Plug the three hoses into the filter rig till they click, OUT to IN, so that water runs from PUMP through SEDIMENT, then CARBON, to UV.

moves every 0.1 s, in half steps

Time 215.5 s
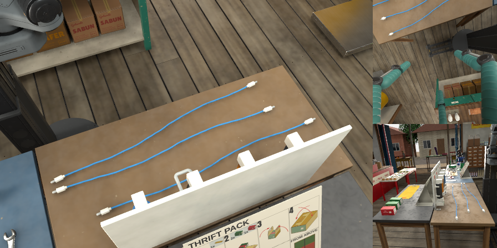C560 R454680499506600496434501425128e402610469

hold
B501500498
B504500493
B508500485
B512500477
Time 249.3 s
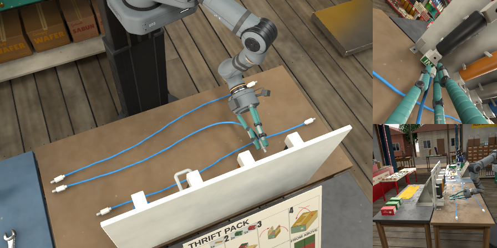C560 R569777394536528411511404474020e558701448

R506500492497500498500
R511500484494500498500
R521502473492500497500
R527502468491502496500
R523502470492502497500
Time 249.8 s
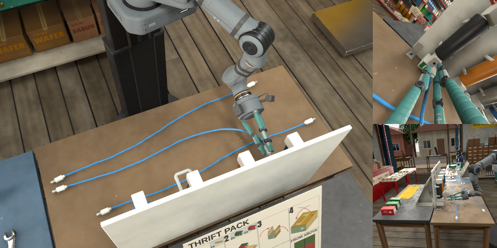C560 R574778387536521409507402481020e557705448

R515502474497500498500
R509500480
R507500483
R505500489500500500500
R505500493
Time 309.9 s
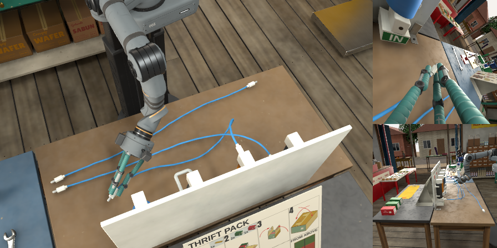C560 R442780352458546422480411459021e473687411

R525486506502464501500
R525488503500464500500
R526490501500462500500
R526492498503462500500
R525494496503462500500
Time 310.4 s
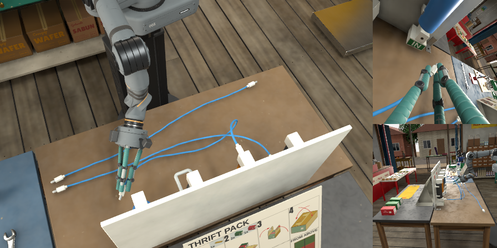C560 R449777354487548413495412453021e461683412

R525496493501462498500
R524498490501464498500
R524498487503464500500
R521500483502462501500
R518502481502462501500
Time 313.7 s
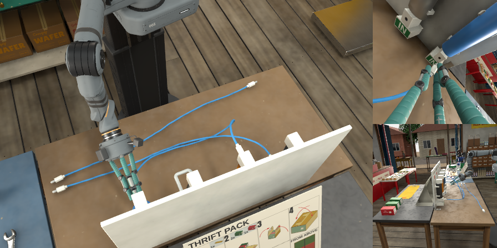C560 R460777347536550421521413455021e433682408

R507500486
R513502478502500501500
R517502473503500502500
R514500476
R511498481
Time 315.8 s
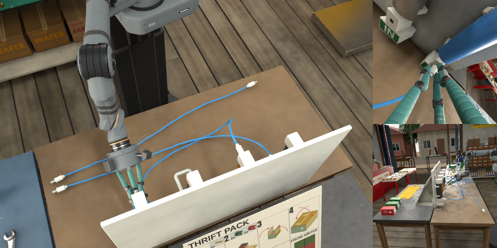C560 R465778338531553421519415451021e441682404

R514494466
R515494464492498497500
R514496466
R513498470491500499500
R512498476493500500500
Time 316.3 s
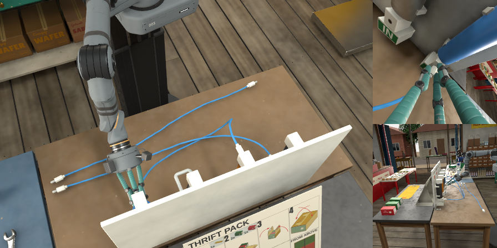C560 R466778337532552420519414452021e441682404

R507496486497500500500
R505496493
R501498498500498500500
R502498501
hold
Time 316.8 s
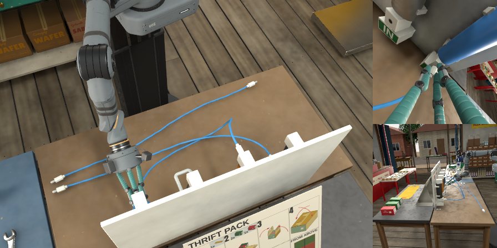C560 R465778337532553421520415451020e441681404

R502498501497500500500
hold
hold
hold
hold
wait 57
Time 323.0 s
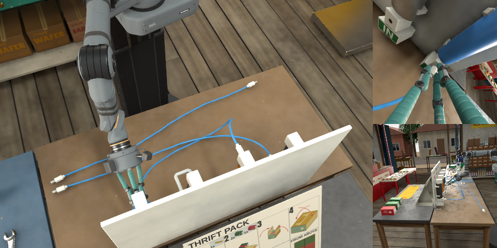C560 R466778337532552421520415452020e441681404

R500500497491500496500
R501502496483500493500
R499502494475500490500
R499502494472500488500
R501502496472500488500
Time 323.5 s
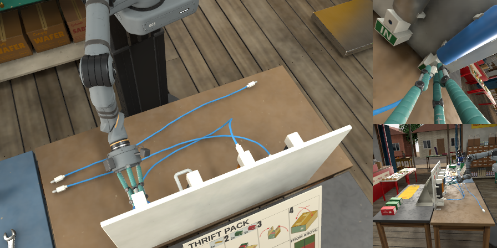C560 R465778337535533413512406469021e439693407

R501502496474500489500
R501500496480500494500
R501500496488500496500
R500500493500500500500
R501498491508500503500
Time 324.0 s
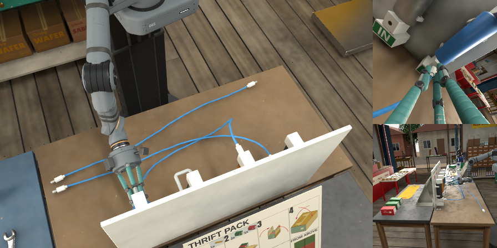C560 R465778337537523410509403478020e437704410

R504498488
R504500483
hold
R504500483
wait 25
R508500479
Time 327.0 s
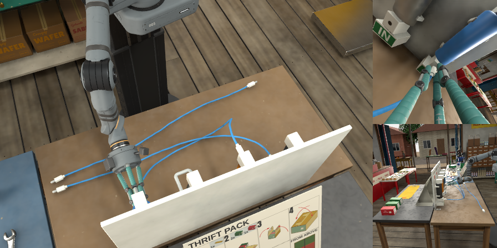C560 R465778337537525410510403477020e438701409

R510498475
R512498472496500499500
R510498475
R509498472
R511498471
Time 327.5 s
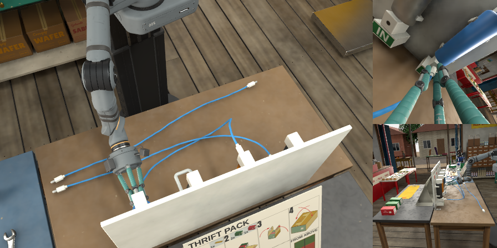C560 R466778336536525410510403477020e438702408

hold
R511500471
R506500480
R504500491500500500500
R501502496
R500502500502500501500
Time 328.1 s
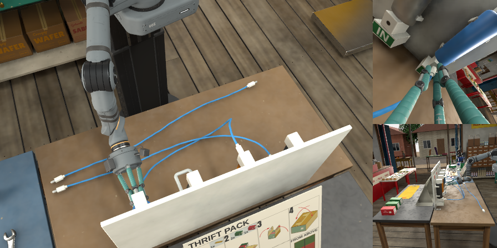C560 R466778336536526410510403476020e438701408

R499502502
hold
hold
hold
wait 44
R500502500
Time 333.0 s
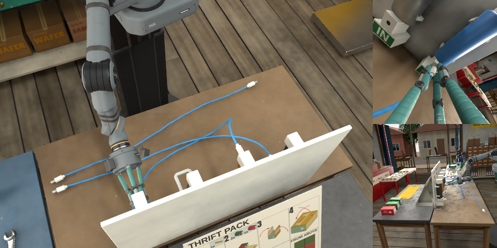C560 R466778336536526410510403476020e438701408

R501502498500500500515
hold
hold
hold
hold
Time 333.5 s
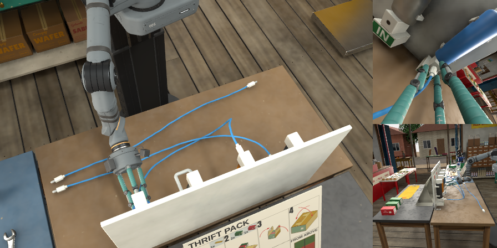C560 R466779336536526410510403476036e438701408

hold
R498498499
R498494503
R495486511
R494476520
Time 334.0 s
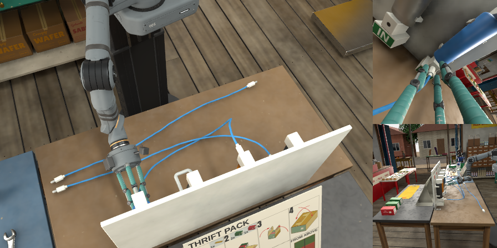C560 R465776337536526410510403476036e438699409

R492468529500498500514
R494466533500490500500
R501468537502482501500
R510474541500474503500
R523482548499466504500
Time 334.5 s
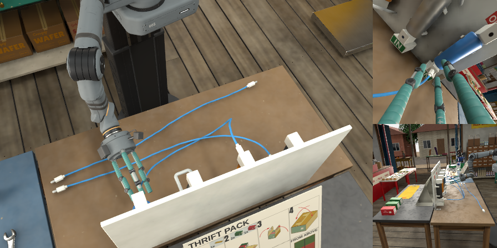C560 R466768348548528417515404477050e431690410

R537488560500462503500
R549488570502462504500
R556490580502462504500
R563490588500462503500
R566492590500464503500
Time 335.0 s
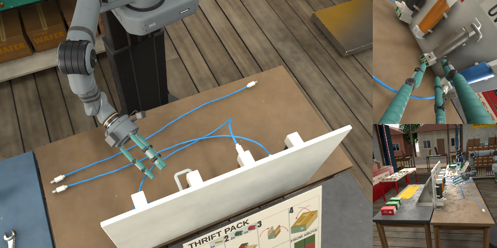C560 R480765368572530438525405483050e426684411

R568494591500466503500e521486508
R571494591500468503500
R570494592500470503500
R569498590502470504500
R569500590503470502500
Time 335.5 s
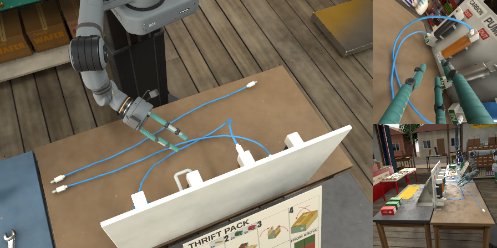C560 R498764393585534460533406490050e435681412

R568500588502472501500e554502506
R569500590502472501500
R568502591500474503500
R568506588500474503500
R569508587502472501500
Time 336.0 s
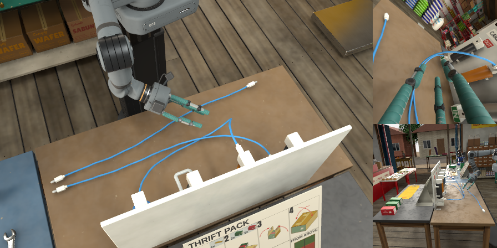C560 R516764417592536482536407498050e452682413

R569508587502472501500e582508518
R568510588500472503500
R568512588502472504500
R569518587502470504500
R568524584500468503500
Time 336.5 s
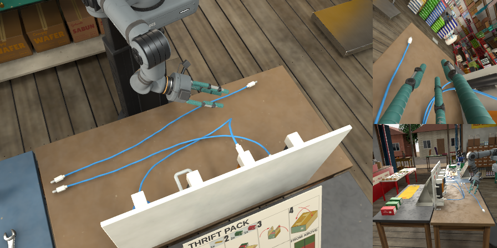C560 R535768441592539508538408507050e476684419

R567528583500466503500
R563532578502466504500
R557540569502466504500
R549546559501466506500
R540546545501466506500
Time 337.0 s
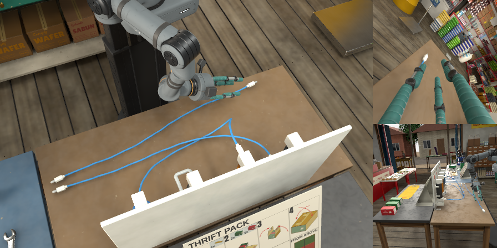C560 R550779460583541537537409518050e497690425

R529542532499472504500
R518532520500480503500
R509520511500488503500e507512500
R503508502499494502500e499502502
hold
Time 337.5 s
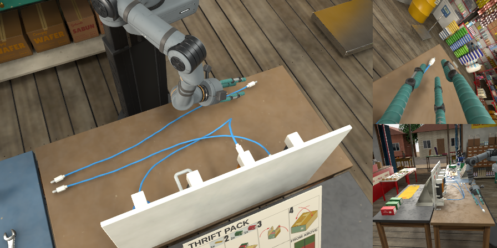C560 R554785463577542549536409523050e501695424

hold
hold
R510504507500502500483
R520508516
R534514528500504500500
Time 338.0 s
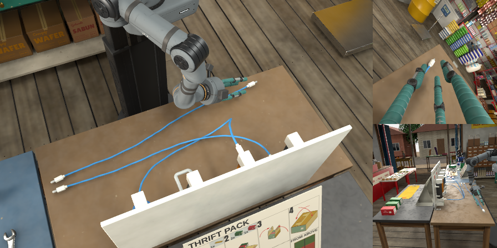C560 R557786466577543548536409522040e504696426

R545518534500506500500
R543520532500506500500
R533520526
R521520515
R511518508500502500500
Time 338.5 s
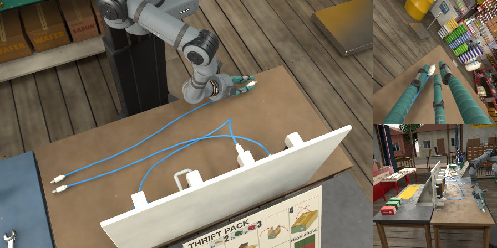C560 R566792472578542545537409521033e512701436

R508514503
R505510503
R504506501
R500504500500500500467
R500504500
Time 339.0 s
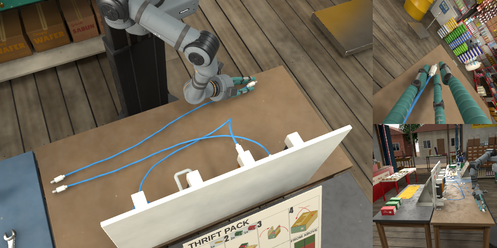C560 R567793473579542545537409521030e513704437

R501506498
hold
hold
hold
hold
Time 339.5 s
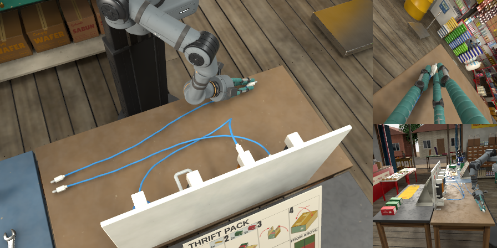C560 R567794473579542545537409521021e513704437

hold
hold
hold
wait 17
R500496500500504500500
R498490499500510500500
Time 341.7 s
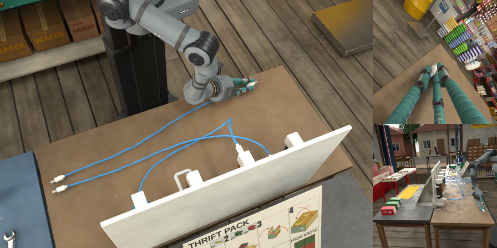C560 R567794473579542544537409520021e513704438

R500478497500518500500
R499468494501526498500
R499458487500532497500e489464554
R499448477500536497500
R498442467501536498500
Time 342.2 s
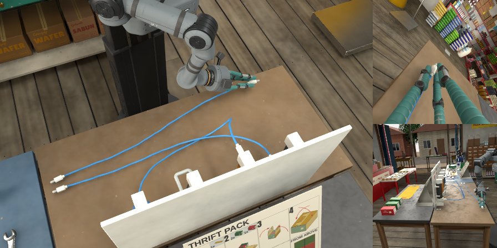C560 R566784470588543523541410511021e512695449

R501440457501538498500
R503436446501538498500
R503432439500538497500
R504430432498538499500
R504430427500538500500
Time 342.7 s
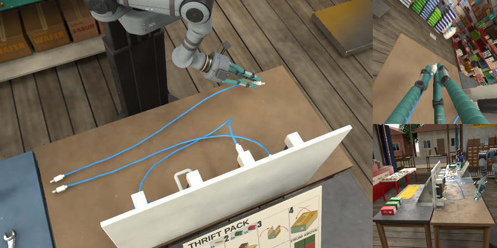C560 R566766455590542491542409496021e509677459

R505430423501538498500
R507430417501538498500
R506430414500538500500
R506432414498538499500
R507434412498540499500
